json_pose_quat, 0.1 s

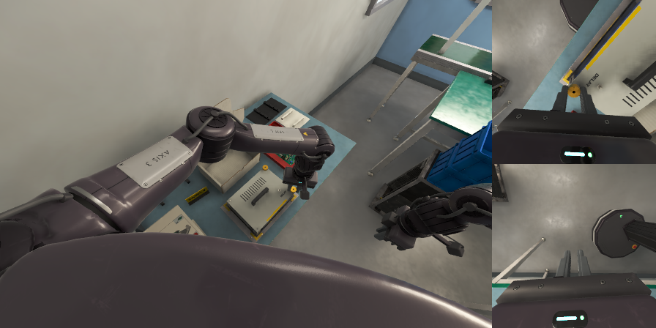R 308 -401 131, 0 1 -100, -87 49 1, 12. L 443 -128 85, 0 0 -100, 3 100 0, 23. Base. Head 10 58. Camera 123 8 742, 52 9 -85, 17 -99 0
{"right": {"position": [0.308, -0.401, 0.131], "rotation": [0.001, -0.504, 0.863, 0.004], "gripper": 0.012}, "left": {"position": [0.443, -0.128, 0.085], "rotation": [0.000, 0.015, 1.000, -0.002], "gripper": 0.023}, "base": [0.000, 0.000, 0.000], "head": [0.173, 1.011]}

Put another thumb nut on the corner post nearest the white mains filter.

{"right": {"position": [0.308, -0.401, 0.132]}, "left": {"position": [0.443, -0.128, 0.083], "gripper": 0.000}, "head": [0.172, 1.011]}
